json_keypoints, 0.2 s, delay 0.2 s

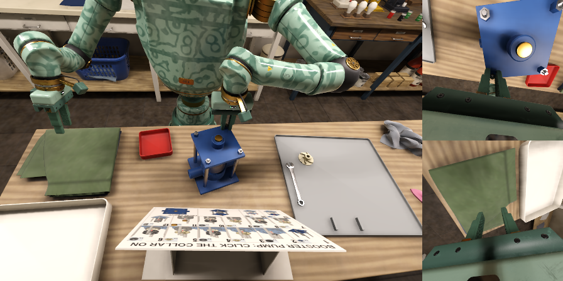R 446 -315 172, 34 -2 -94, 91 25 33, 38. L 357 177 189, 0 0 -100, 19 -98 0, 12. Base. Camera 770 148 660, -59 -2 -81, -14 99 8
{"right": {"points": [404.8, -312.3, 284.4, 419.2, -322.3, 162.2, 472.2, -308.0, 181.1]}, "left": {"points": [357.6, 176.6, 308.7, 360.3, 160.8, 188.7, 354.3, 192.3, 188.7]}, "base": [0.0, 0.0, 0.000]}

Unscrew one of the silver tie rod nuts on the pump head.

{"right": {"points": [404.6, -312.6, 284.2, 419.1, -322.5, 162.0, 472.1, -308.2, 180.9]}, "left": {"points": [357.3, 175.2, 309.4, 365.4, 170.4, 189.3, 347.7, 179.8, 189.5]}, "base": [-0.1, 0.0, 0.000]}
